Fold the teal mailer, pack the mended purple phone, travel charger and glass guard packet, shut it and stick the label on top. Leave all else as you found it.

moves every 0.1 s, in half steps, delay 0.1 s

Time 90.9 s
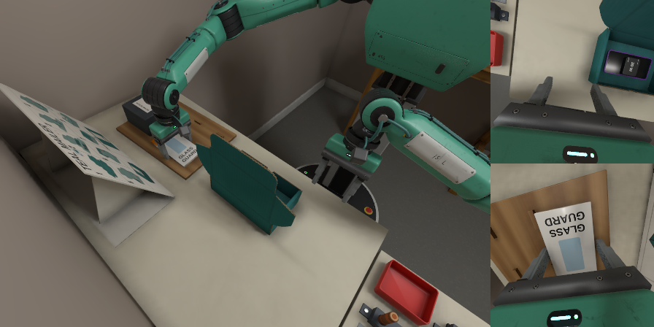C550 R453648392505600506436507424082e489577472 L558619336480595476422500563070e650596313

R504498501500500502497
hold
R504496499500500500497
R502496500500500500497
hold
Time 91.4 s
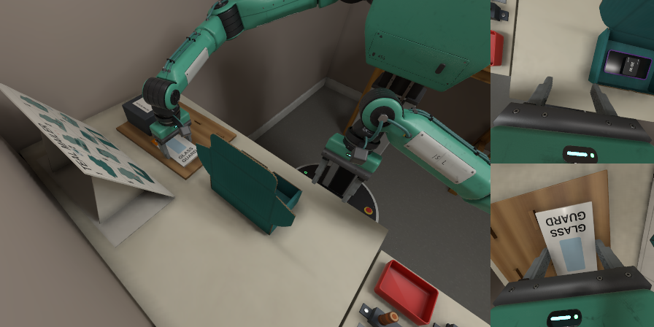C550 R453648392504600506436507424081e489577472 L558619336480595476422500563070e650596313

R502498502500500500497
hold
R502490502
R502448498498500502500
R503400495495500505500e486462513
R520372490493500506500e486454519
R547378482491500506500e489464516
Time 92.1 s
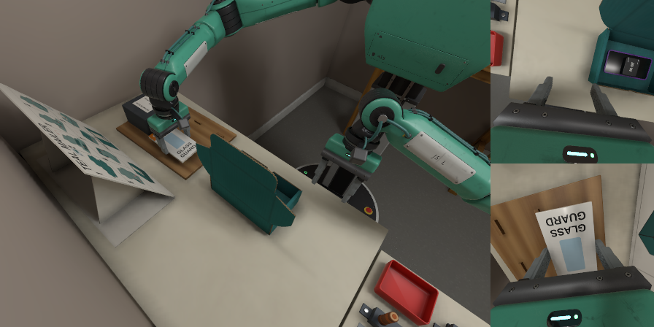C550 R453635391502600504436504423081e487571475 L558619336480595476422500563070e650596313

R592422471495500505500e495484505
R629470462
R646500454500502500500
R644508446
R635512430
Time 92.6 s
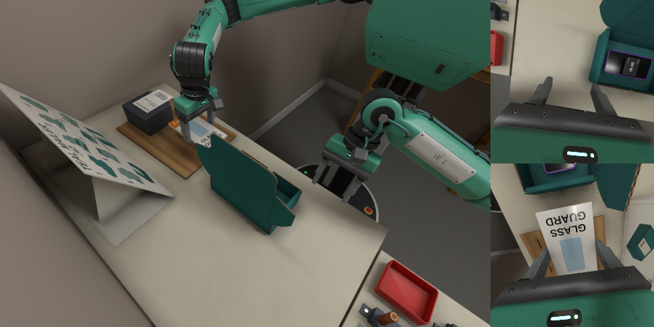C550 R477622383499600500435500424081e487571475 L558619336480595476422500563070e650596313

R625518413
R612524398
R601526392
R583522406
R561514430
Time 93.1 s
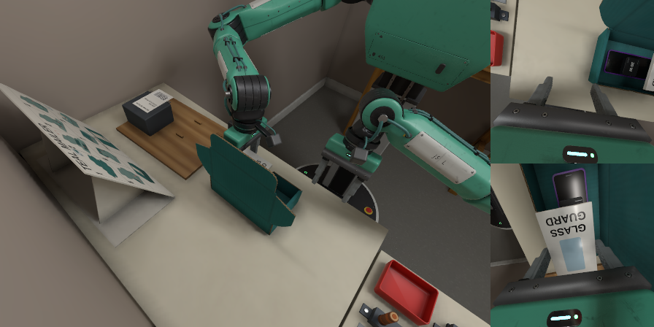C550 R510629357500600500435500424081e494582445 L558619336480595476422500563070e650596313

R534506465
R512500489
R502498500
hold
hold
